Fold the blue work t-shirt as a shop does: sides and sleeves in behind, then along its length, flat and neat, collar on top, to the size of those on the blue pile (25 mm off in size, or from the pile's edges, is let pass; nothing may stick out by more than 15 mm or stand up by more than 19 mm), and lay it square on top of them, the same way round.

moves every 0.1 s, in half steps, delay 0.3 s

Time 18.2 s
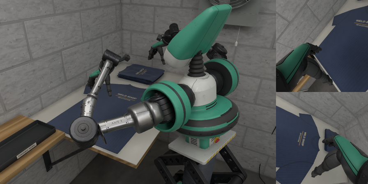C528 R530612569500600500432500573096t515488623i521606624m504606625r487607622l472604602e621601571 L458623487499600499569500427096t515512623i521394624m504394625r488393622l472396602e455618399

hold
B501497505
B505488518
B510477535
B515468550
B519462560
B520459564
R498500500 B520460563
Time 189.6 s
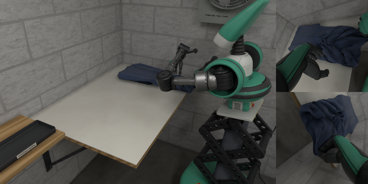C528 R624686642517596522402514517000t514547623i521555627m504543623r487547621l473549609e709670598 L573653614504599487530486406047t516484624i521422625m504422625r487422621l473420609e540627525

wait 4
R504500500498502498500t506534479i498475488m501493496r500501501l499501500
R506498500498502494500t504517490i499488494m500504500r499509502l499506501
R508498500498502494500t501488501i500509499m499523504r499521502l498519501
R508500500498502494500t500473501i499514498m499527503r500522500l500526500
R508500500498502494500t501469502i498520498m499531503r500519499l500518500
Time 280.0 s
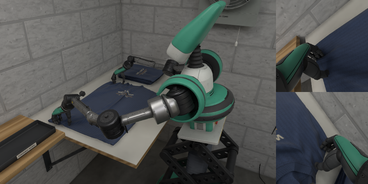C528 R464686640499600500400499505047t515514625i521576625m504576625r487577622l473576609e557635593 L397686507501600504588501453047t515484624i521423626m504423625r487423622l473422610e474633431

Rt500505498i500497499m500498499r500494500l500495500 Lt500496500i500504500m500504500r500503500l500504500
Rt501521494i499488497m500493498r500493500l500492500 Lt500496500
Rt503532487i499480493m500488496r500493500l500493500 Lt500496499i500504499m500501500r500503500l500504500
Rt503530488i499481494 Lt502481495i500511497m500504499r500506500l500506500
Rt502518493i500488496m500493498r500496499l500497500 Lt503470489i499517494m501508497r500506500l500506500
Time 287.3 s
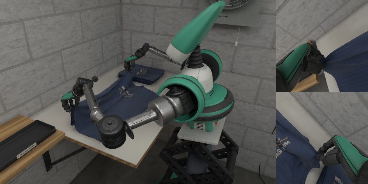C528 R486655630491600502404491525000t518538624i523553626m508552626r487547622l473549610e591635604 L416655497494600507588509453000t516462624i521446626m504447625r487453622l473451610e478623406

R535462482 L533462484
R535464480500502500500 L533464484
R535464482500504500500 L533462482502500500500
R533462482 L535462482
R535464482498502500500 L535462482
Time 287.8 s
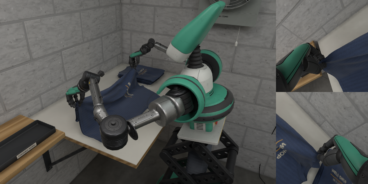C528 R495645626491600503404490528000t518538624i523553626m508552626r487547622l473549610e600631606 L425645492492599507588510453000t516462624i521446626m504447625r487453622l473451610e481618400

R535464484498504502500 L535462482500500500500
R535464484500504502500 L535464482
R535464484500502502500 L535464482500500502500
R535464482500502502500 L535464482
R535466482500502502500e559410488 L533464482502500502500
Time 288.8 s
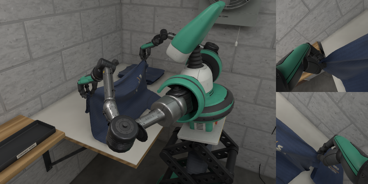C528 R513626616487599505406486533000t518538624i523553626m508552626r487547622l473549610e623604603 L443626483490599509588514454000t516462624i521446626m504447625r487453622l473451610e488611389

hold
hold
hold
hold
hold
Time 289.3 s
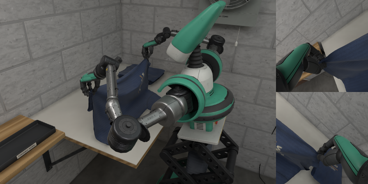C528 R516623615487599505407486534000t518538624i523553626m508552626r487547622l473549610e628595600 L446623481489599510587514453000t516462624i521446626m504447625r487453622l473451610e490610387

hold
hold
hold
hold
hold
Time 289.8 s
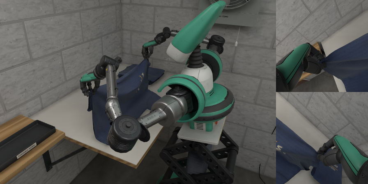C528 R516623615487599505407486534000t518538624i523553626m508552626r487547622l473549610e628595600 L446623481489599510587514453000t516462624i521446626m504447625r487453622l473451610e490610387

hold
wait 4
R498502500 L498504500
R496508502 L494508502
R492516506 L490516503
R489522511 L486522505
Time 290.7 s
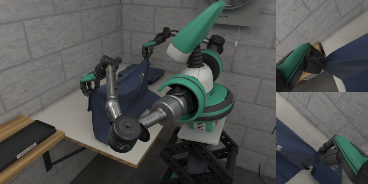C528 R516623615487599505407486534000t518538624i523553626m508552626r487547622l473549610e628595600 L446623481489599510587514453000t516462624i521446626m504447625r487453622l473451610e490610387

R483526513 L480526505
R481528513500500502500 L476530507
R479530513 L477532509
R477530515 L477530509
R475530516 L475530510500500502500
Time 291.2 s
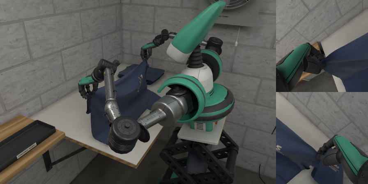C528 R513628617487599505407486534000t518538624i523553626m508552626r487547622l473549610e625600602 L443628482489599510587514453000t516462624i521446626m504447625r487453622l473451610e490611388

R475528516502500502500 L473530510500498504500
R475528516 L473530512
R475526514502502504500 L475528512502500502500
R475526514502502504500 L475528514502500504500
R473526516502502504500 L473528514502500504500
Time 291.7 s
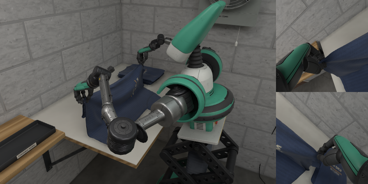C528 R507636621486599505407486534000t518538624i523553626m508552626r487547622l473549610e617617605 L436636485489599510587515454000t516462624i521446626m504447625r487453622l473451610e488614390

R471526516 L471526514
R471526516502502502500 L471526514502500502500
R471526516502502504500 L471526516502500504500e489508517
R471524516 L471524516e489506517
R471522514 L471522516500500504500
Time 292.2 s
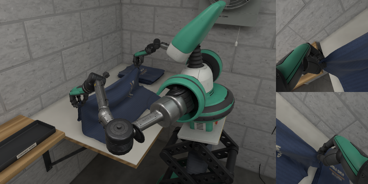C528 R499644625484599506408483535000t518538624i523553626m508552626r487547622l473549610e610626606 L428644489487598511587517454000t516462624i521446626m504447625r487453622l473451610e485618393

R471520514502502504500 L473522516
R473520514 L475520516502500502500
R477516511 L477514513502500504500
R482510507 L485510509
R490504505500500502500 L492506506
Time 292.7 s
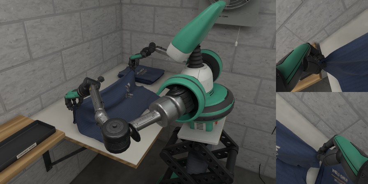C528 R491651630482598507409481536000t518538624i523553626m508552626r487547622l473549610e602633605 L420651493485598512587519454000t516462624i521446626m504447625r487453622l473451610e482621398

R496500502 L496502502
hold
hold
hold
hold
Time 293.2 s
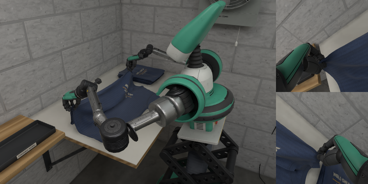C528 R487654632481598507409479536000t518539624i523553626m508552626r487547622l473549610e598635604 L416654496483598513586521454000t516462624i521446626m504447625r487453622l473451610e481622401

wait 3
R496500502 L496498502
R488500505500502502500 L488498505
R481500511502502502500 L481500509502500502500i498526487
R473500516 L473502514
R467500516502500504500 L469502518502500504500
R465504516 L465504518
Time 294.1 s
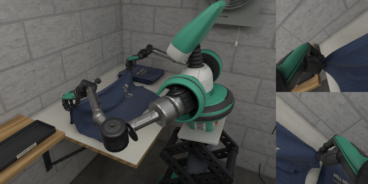C528 R486654632480598508409479536000t518539624i523553626m508552626r487547622l473549610e597636604 L415654496483598513586521454000t516462624i521446626m504447625r487453622l473451610e480623402

R467506518502502504500 L465506518500500504500
R467506518502502504500 L467506518502500504500
R469508516502502504500 L471506516502500504500
R471506516502502506500 L471508514502498504500
R473510516 L473512514502500504500e491502521
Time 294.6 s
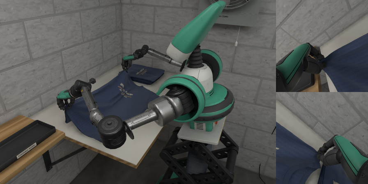C528 R477655637478597509410476537000t518539624i523553626m508552626r487547622l473549610e588638603 L406655501481597514586524454000t516462624i520446626m504447625r487453622l473451610e478625409

R475514514 L475516514502500504500e493502518
R475520512500502504500 L475520514
R475522512502502504500 L477524513502500504500
R477530511 L479530511
R479532511502500504500 L479532511500500504500
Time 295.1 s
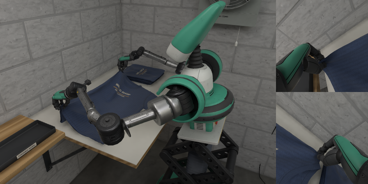C528 R469658641476597510411474537000t518539624i523553626m508552626r487547622l473549610e580640601 L398658505478596516585527455000t516462624i520446626m504447625r487453622l473451610e475626415

R481536511502502504500 L481536509
R483538509502502504500 L483538509502500504500
R484534507 L484536507
R486532505 L488532507
R490524505500500502500 L492522504
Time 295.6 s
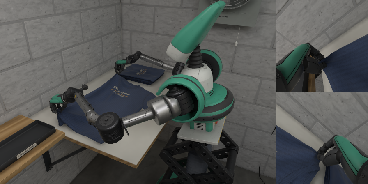C528 R463666644473596512412471538000t518539624i523553626m508552626r487547622l473549610e574642599 L392666509476596516584529455000t516462624i520446626m504447625r487453622l473451610e474629421

R496514502 L496514504500498502500
R500506500 L498506500
hold
R500498500
hold
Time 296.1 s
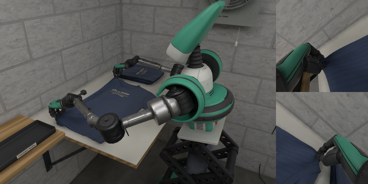C528 R460674645472595512413469538000t518539624i523553626m508552627r487547622l473549610e571643596 L389674510475595517584531455000t516462624i520446626m504447625r487453622l473451610e475633424

hold
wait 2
R500500500 L500500500
R498506500 L498506502
R496512500 L498512504
R494518502 L496518504
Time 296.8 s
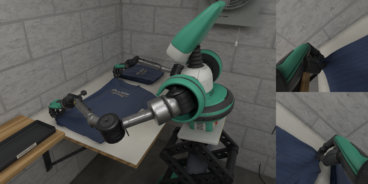C528 R460674645472595512413469538000t518539624i523553626m508552627r487547622l473549610e571644596 L389674510474595517584531456000t516462624i520446626m504447625r487453622l473451610e475633424

R492520502 L494522504
R492522500 L494522506
R492522500 L494522506
R492518502 L494518504
R494514502 L494514502
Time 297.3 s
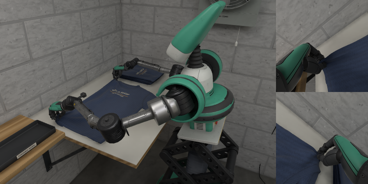C528 R458679646472595512413469538000t518539624i523553626m508552627r487547622l473549610e569644595 L388679511474595517584531456000t516462624i520446626m504447625r487453622l473451610e475634426

L498508502
R500502500
hold
hold
R496500500t503538479i496474487 L496498500t505461479i498525488
